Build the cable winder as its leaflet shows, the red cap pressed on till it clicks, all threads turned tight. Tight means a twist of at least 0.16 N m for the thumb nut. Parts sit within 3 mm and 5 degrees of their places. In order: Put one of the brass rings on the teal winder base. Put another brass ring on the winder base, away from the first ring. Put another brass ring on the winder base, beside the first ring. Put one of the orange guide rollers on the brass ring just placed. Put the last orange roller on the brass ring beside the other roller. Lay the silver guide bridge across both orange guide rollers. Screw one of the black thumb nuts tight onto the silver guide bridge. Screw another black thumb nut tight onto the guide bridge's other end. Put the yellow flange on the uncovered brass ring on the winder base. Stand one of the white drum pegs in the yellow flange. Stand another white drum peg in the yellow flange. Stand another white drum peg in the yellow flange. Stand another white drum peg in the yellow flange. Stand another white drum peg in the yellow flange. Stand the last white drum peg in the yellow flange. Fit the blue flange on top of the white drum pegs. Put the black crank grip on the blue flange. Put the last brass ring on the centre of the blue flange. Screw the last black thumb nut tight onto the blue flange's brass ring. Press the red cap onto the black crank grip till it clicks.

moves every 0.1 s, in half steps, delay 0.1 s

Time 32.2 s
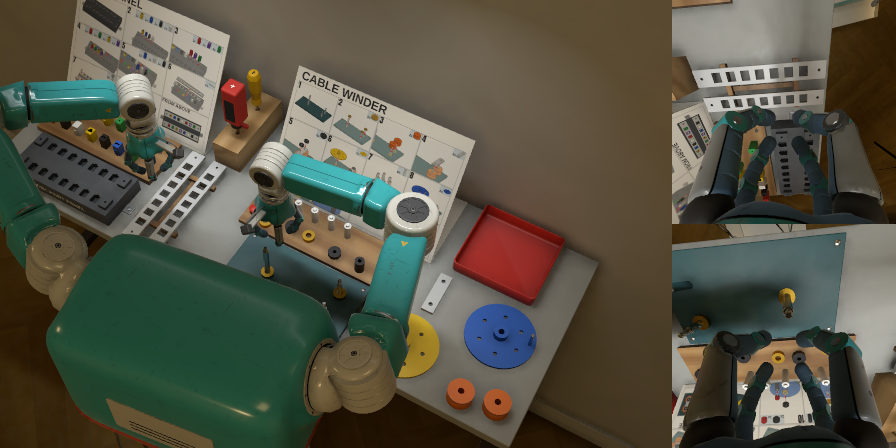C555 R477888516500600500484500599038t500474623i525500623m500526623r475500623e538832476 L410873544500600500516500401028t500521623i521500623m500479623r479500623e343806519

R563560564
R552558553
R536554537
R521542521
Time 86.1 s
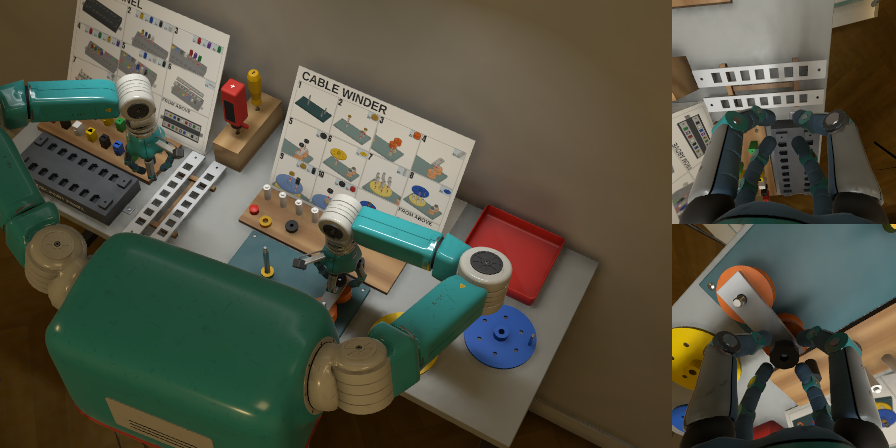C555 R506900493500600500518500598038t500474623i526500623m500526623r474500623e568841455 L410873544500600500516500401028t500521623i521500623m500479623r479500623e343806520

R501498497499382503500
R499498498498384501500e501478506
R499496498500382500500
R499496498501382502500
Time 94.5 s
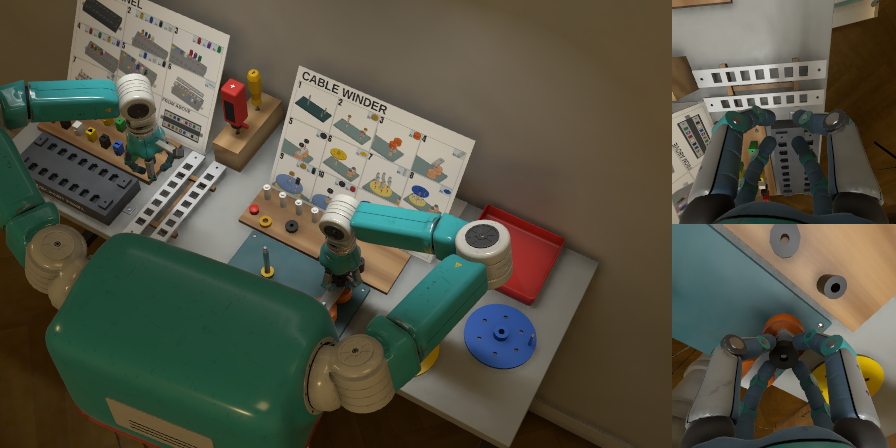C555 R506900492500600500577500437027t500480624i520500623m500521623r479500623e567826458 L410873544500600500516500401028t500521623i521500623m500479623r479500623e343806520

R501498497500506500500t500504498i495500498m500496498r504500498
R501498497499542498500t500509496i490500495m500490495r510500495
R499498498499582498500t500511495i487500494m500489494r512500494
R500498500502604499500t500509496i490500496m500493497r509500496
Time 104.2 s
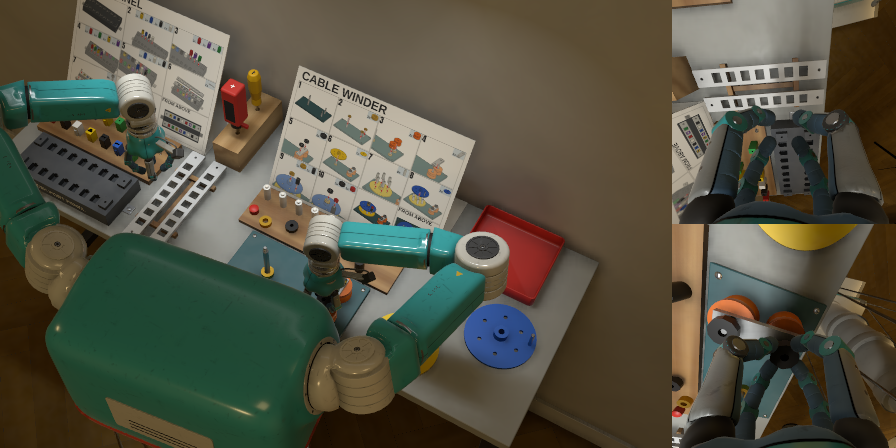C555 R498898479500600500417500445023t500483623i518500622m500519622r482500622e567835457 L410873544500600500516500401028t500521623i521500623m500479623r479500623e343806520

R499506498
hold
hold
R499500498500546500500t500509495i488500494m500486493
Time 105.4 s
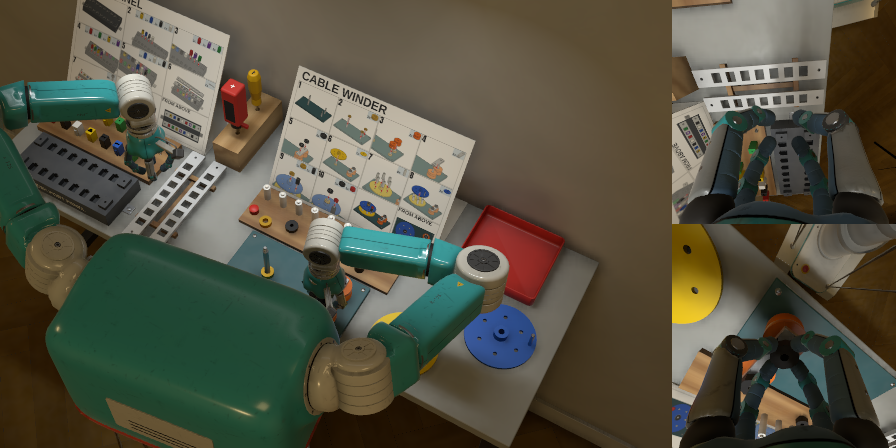C555 R498899478500600500435500576022t500483622i518500622m500519622r482500622e567844455 L410873544500600500516500401028t500521623i521500623m500479623r479500623e343806520

R500498500499610498500
R500498500499608498500
R500498500500608500500
R500498500502610499500
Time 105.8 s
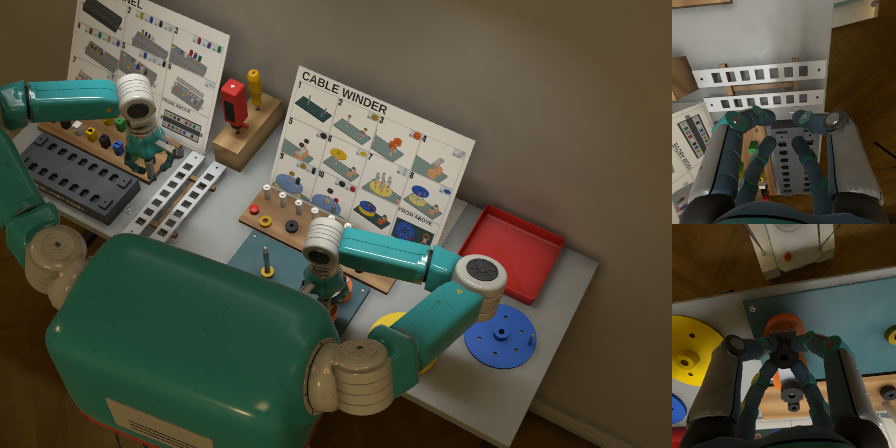C555 R498899478500600500511500599022t500482622i518500622m500519622r482500622e566850453 L410873544500600500516500401028t500521623i521500623m500479623r479500623e343806520

R500498500501610497500
R500498500499608498500
R502498499500610500500t500508497i491500496m500489495r509500496
R502498499502610499500t500503499i497500499m500496499r503500499
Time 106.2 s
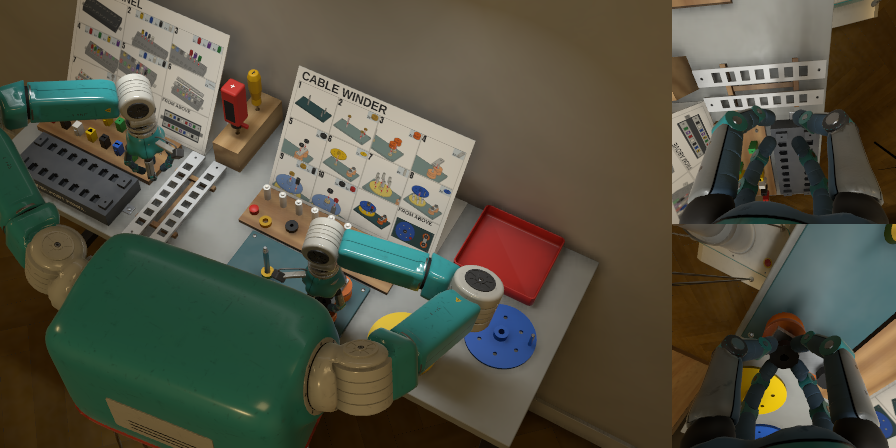C555 R498899479500600500580501560022t500482622i518500622m500519622r482500622e565856451 L410873544500600500516500401028t500521623i521500623m500479623r479500623e343806520

R502498499501600497500t500499500i501500500m500501500r499500500e493522492
R502498499499564498500t500498500i502500500m500502500r498500500
R501500497500524500500t500497500i503500500m500503500r497500500
Rt500497500i504500500m500504500r497500500
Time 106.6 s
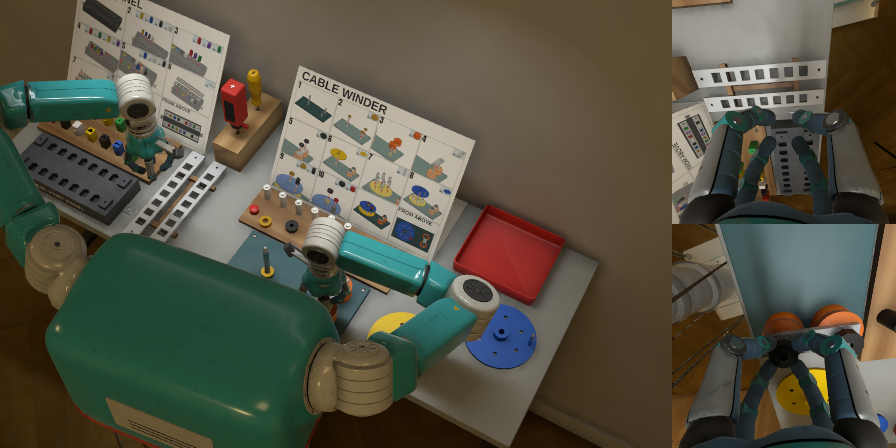C555 R498899479500600500600500505026t500480623i520500622m500520622r480500622e564859450 L410873544500600500516500401028t500521623i521500623m500479623r479500623e343806520

R499498498t500497499
Ri502500500
R499496498500472500500t500498500i502500500m500502500r498500500
R499496498500426500500t500498501i502500501m500502501r498500501
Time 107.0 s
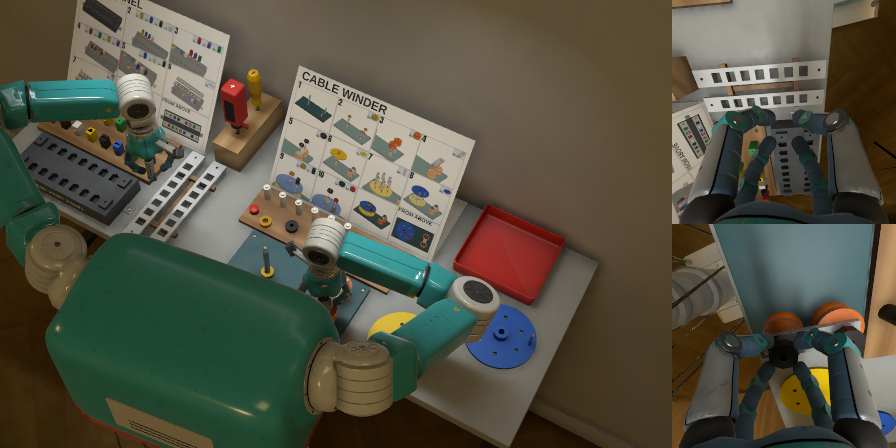C555 R498899479500600500600500507033t500477622i523500622m500523622r477500622e564859450 L410873544500600500516500401028t500521623i521500623m500479623r479500623e343806520

R500498500500394500500t500498501i502500501m500502501r497500501
R500498500501386502500i502500501
R499498498499384503500m500501500
R499496498500382500500t500499500
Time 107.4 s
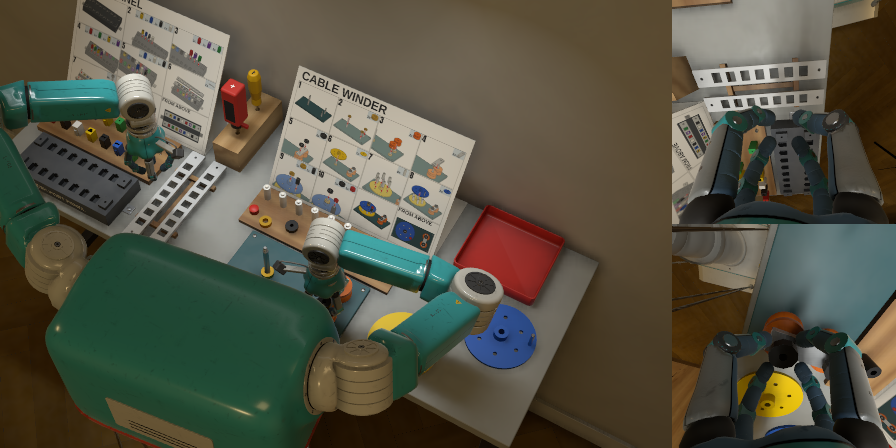C555 R498899479499600500566500575037t500475623i525500623m500525623r475500623e566853452 L410873544500600500516500401028t500521623i521500623m500479623r479500623e343806520

R499496498500382500500
R499498498500382500500
R499498498501382502500
R499498498499384503500
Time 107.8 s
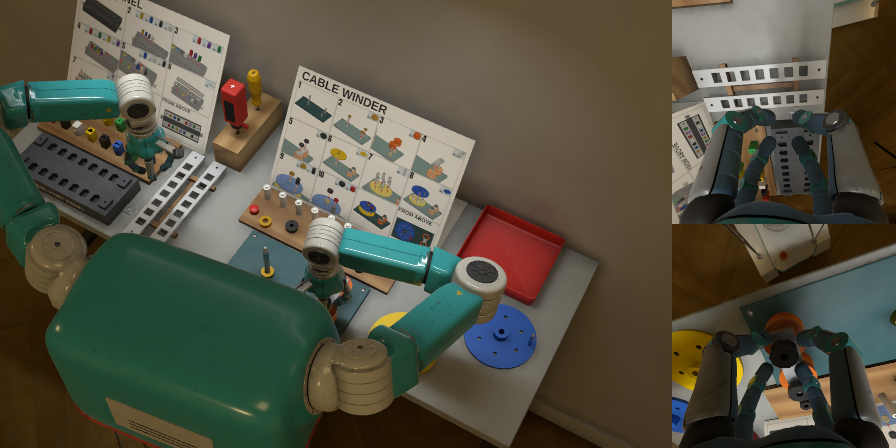C555 R498899479500600500485500599038t500474623i526500623m500526623r474500623e567847454 L410873544500600500516500401028t500521623i521500623m500479623r479500623e343806520

R500498500500382500500
R500496500500382500500
R499496498500384500500
R499498498500382500500
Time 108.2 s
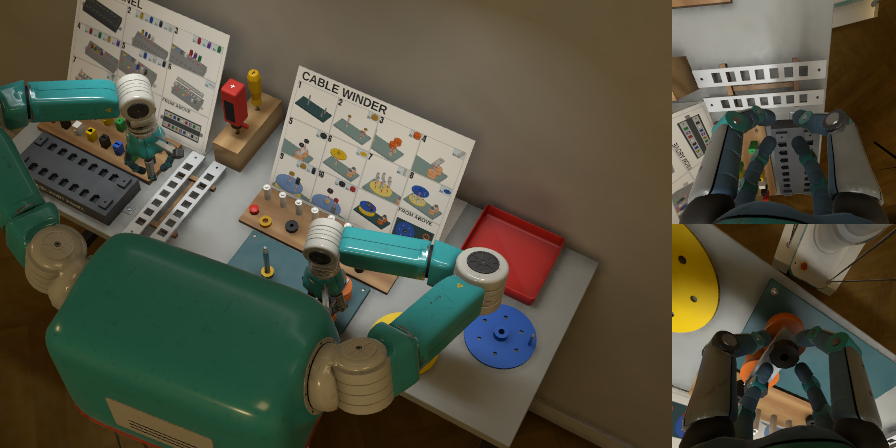C555 R498899479500600500414500551038t500474623i526500623m500526623r474500623e567841456 L410873544500600500516500401028t500521623i521500623m500479623r479500623e343806520

R499498498500382500500
R499496498500382500500
R499496498501384502500e501470506
R499498498500384500500
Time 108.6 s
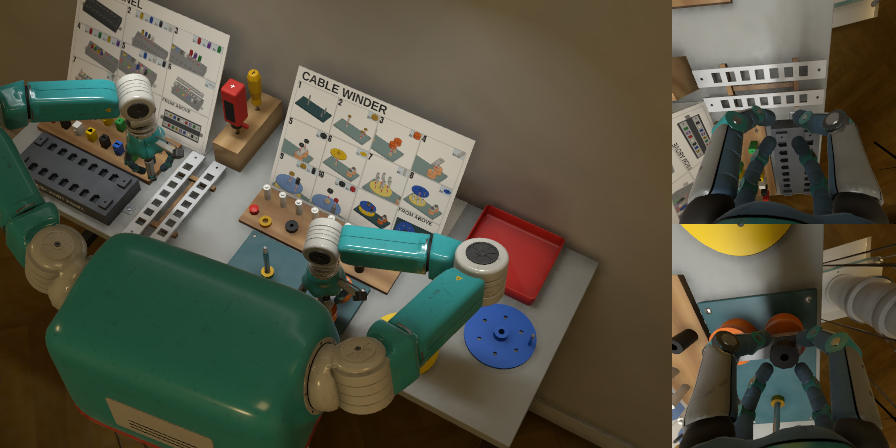C555 R498899478500600500406500466038t500474623i526500623m500526623r474500623e567836457 L410873544500600500516500401028t500521623i521500623m500479623r479500623e343806520

R500498500500384500500
R500498500500384500500
R499498498500384500500
R499496498500382500500
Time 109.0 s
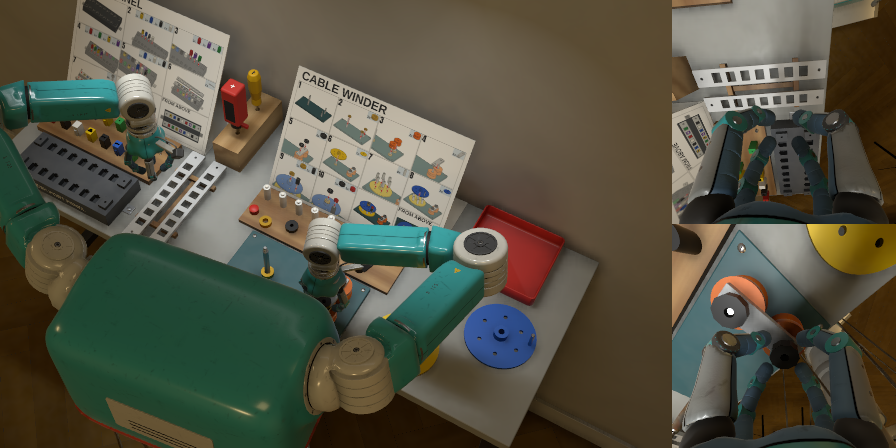C555 R498899479500600500466500406038t500474623i526500623m500526623r474500623e566831459 L410873544500600500516500401028t500521623i521500623m500479623r479500623e343806520

R499496498498382501500
R500496500501384502500
R499498498501384502500t500504500i495500500m500495500r505500500
R499498498500382500500
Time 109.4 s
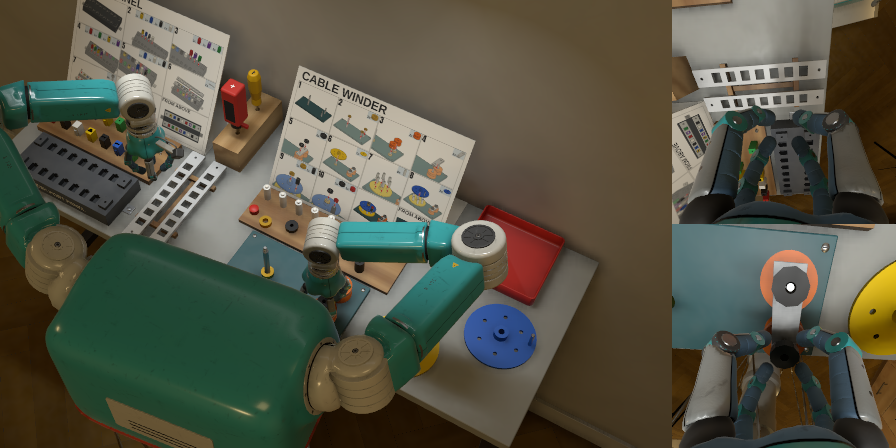C555 R498899479500600500551500414038t500474623i526500623m500526623r474500623e566827459 L410873544500600500516500401028t500521623i521500623m500479623r479500623e343806520

R499498498500410500500t500504500
R499498498500456500500t500504500i495500500m500495500r505500500
Rt500504500
Rt500502499i496500498m500496498r504500498
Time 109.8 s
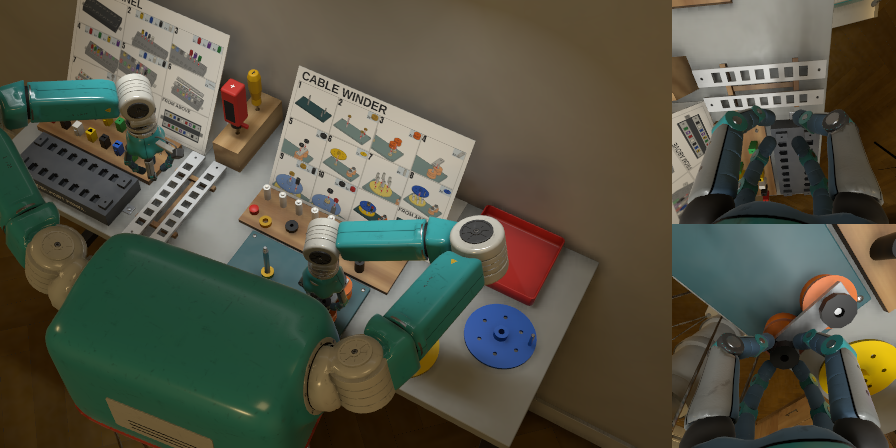C555 R498899479500600500587500452028t500479623i520500623m500521623r480500623e565826460 L410873544500600500516500401028t500521623i521500623m500479623r479500623e343806520

Rt500504498i491500496m500491496r508500496
R500498500500526500500t500508496i486500493m500486493r513500493
R500496500500572500500
R499496498500606500500r513500494
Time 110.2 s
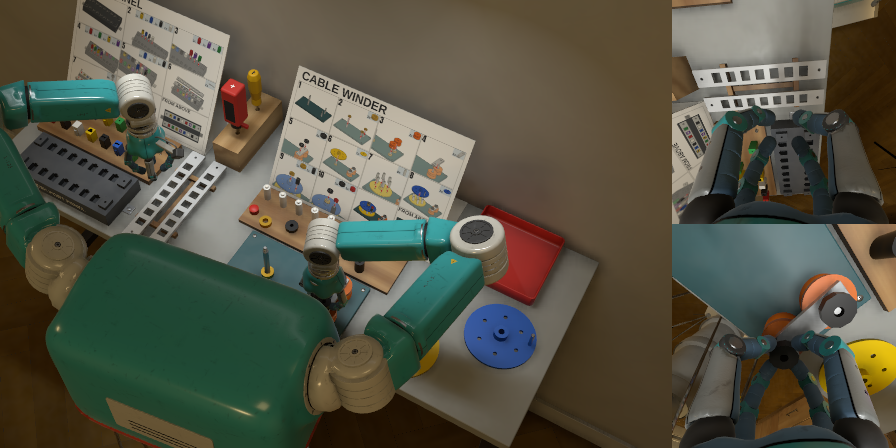C555 R498899479500600500579500439024t500481622i518500622m500519622r481500622e566827460 L410873544500600500516500401028t500521623i521500623m500479623r479500623e343806520

R499496498500616500500
R499496498500616500500
R499496498502616499500
R499496498501616497500
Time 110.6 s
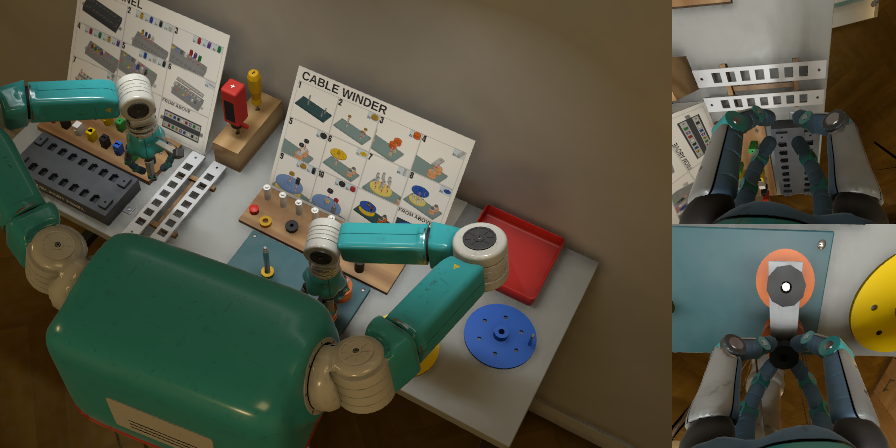C555 R498899479499600500505500400023t500482622i518500622m500519622r482500622e567831458 L410873544500600500516500401028t500521623i521500623m500479623r479500623e343806520

R499496498499616498500
R500496500500616500500
R500496500500616500500
R499496498500618500500e500516496
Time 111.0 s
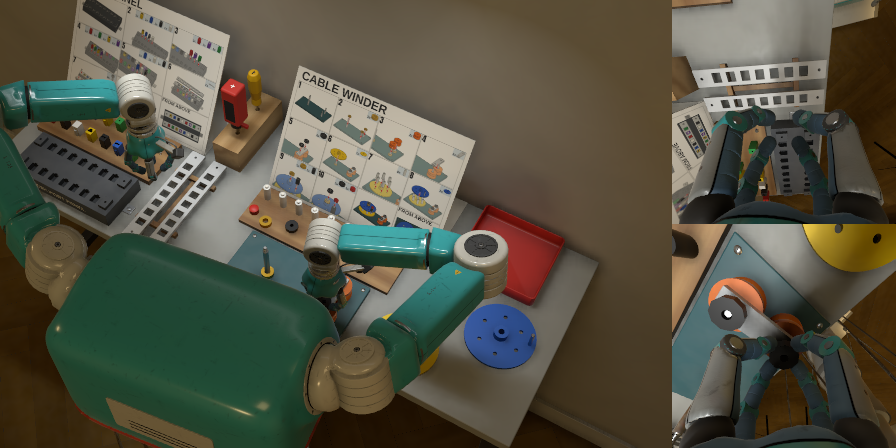C555 R498899479500600500427500432023t500482622i518500622m500519622r482500622e567836457 L410873544500600500516500401028t500521623i521500623m500479623r479500623e343806520

R499496498500618500500
R500496500499618498500
R500496500499616498500
R499496498501616497500
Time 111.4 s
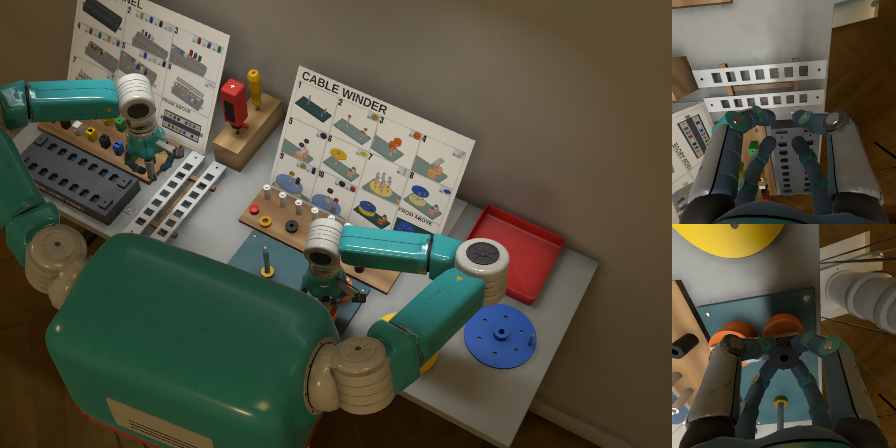C555 R498899479500600500401500513023t500482622i518500622m500519622r482500622e567840456 L410873544500600500516500401028t500521623i521500623m500479623r479500623e343806520

R499496498502616499500
R500496500500614500500
R500496500500616500500
R500496500500618500500
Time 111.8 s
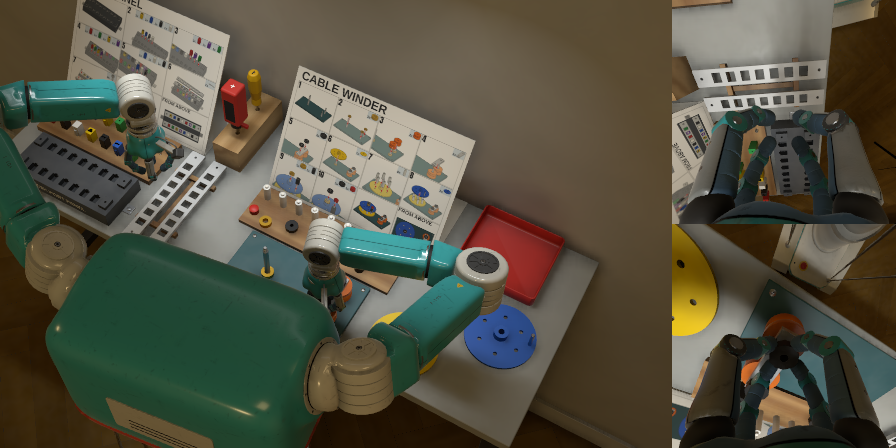C555 R498899479500600500446500584023t500482622i518500622m500518622r482500622e567845455 L410873544500600500516500401028t500521623i521500623m500479623r479500623e343806520

R500496500500616500500
R499496498499616498500
R499496498501616497500
R499496498501618497500e496524493
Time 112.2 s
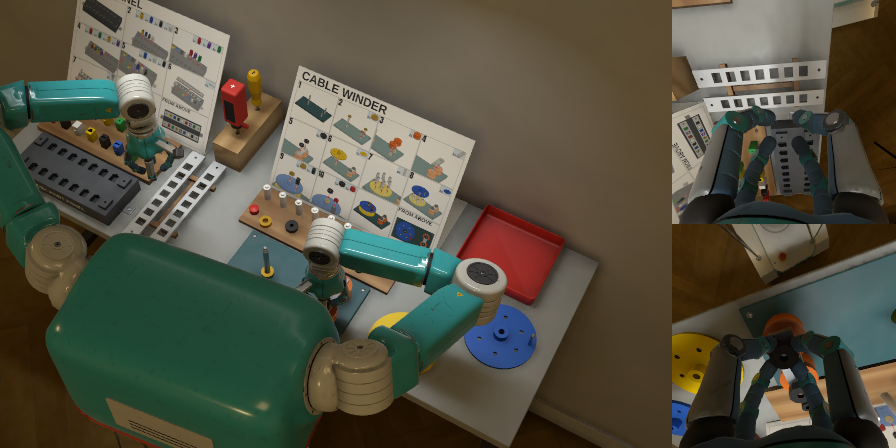C555 R498899479500600500530500595023t500481622i518500622m500518622r482500622e566852453 L410873544500600500516500401028t500521623i521500623m500479623r479500623e343806520

R501496497500616500500
R502496499500616500500t500504498i494500497m500494497r506500497
R499496498500618500500t500501500i499500500m500499500r500500501
R499496498501590497500t500499500i501500500m500502500r498500500
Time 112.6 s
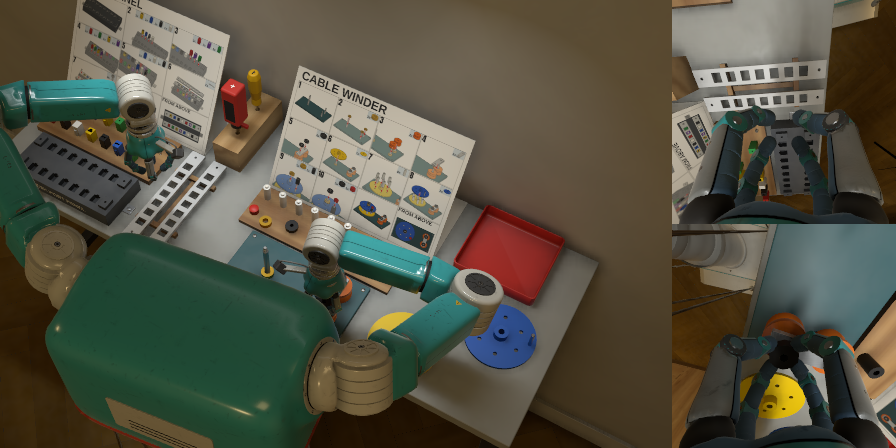C555 R498899479499600500592501538024t500481622i519500622m500519622r481500622e564858451 L410873544500600500516500401028t500521623i521500623m500479623r479500623e343806520

R501498497499544498500t500497500i503500500m500503500r497500500
R499498498500512500500t500496500i504500500m500504500r497500500
Rr497500500
Ri503500500m500503500r497500500
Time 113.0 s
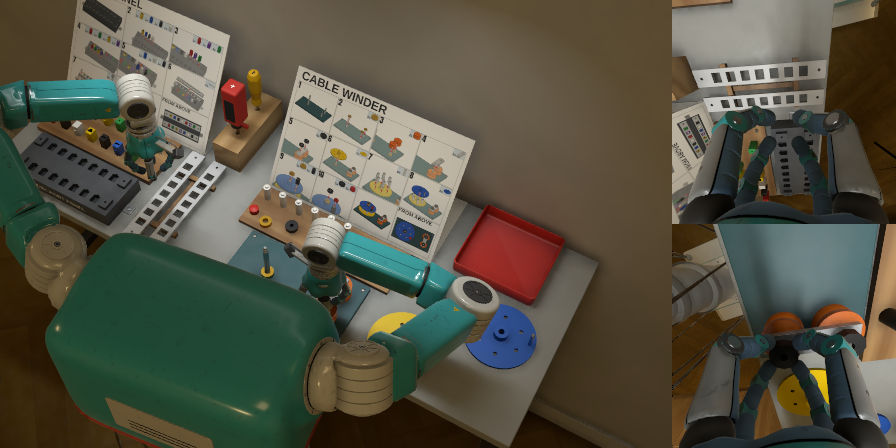C555 R498899479500600500600500508030t500478622i522500623m500522622r478500623e564860450 L410873544500600500516500401028t500521623i521500623m500479623r479500623e343806520

R499498498500472500500t500498500i503500500m500503500r497500500
R499498498500426500500
R499498498500396500500t500498500r498500500
R500496500501386502500
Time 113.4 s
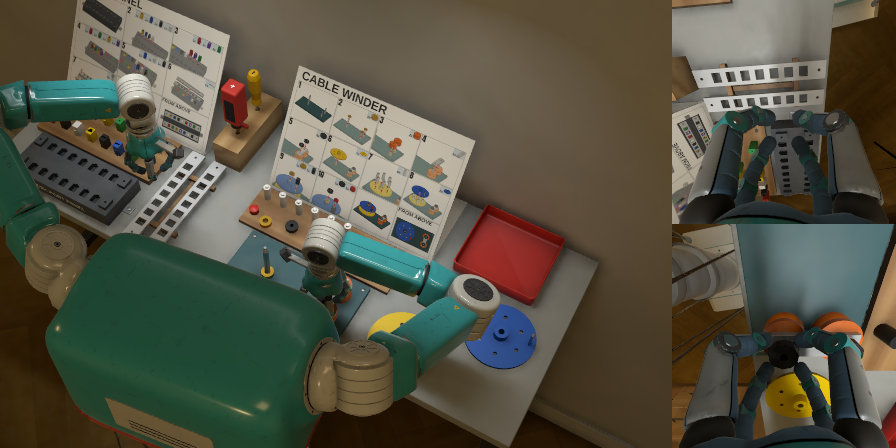C555 R498899479500600500590500543036t500475622i525500623m500525623r475500623e565856452 L410873544500600500516500401028t500521623i521500623m500479623r479500623e343806520

R500496500501384502500t500499501
R499498498500382500500e509464511
R499498498498384501500i501500500
R499496498498384501500m500501501
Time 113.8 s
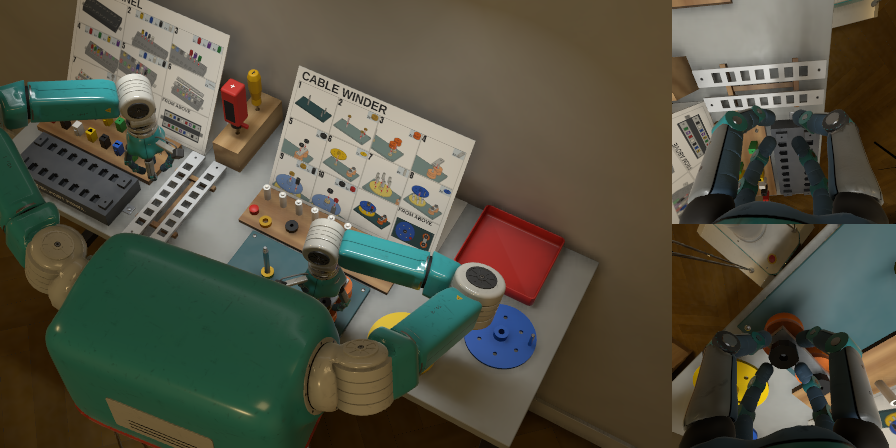C555 R498899479500600500525500597037t500474623i525500623m500525623r475500623e566849454 L410873544500600500516500401028t500521623i521500623m500479623r479500623e343806520

R499498498500384500500
R500498500501384502500
R500496500501384502500
R501496497500384500500
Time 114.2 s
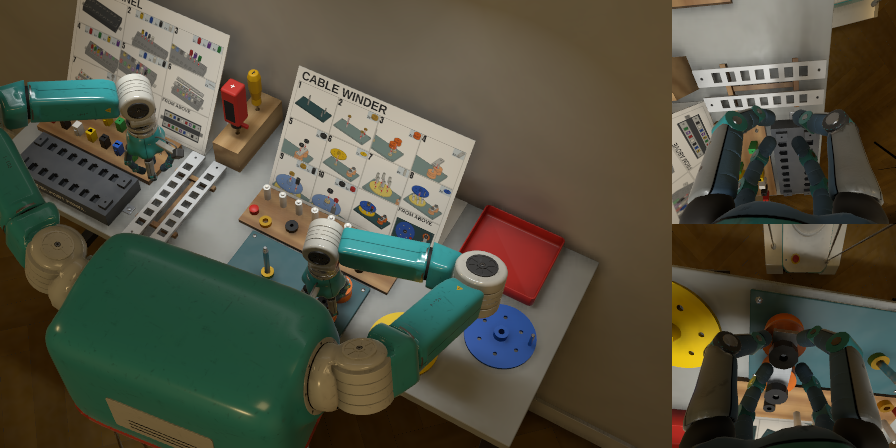C555 R498899479500600500442500582039t500474623i526500623m500526624r475500623e567843455 L410873544500600500516500401028t500521623i521500623m500479623r479500623e343806520

R499498498500382500500
R499498498500382500500
R499496498500384500500
R499496498500384500500
